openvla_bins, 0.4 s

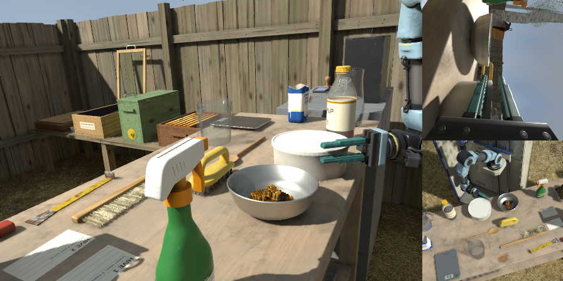R 264 28 712, -99 10 -12, -6 -96 -29, 24. Camera 328, -7 -95 -29

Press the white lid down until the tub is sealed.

129 121 114 131 131 116 75
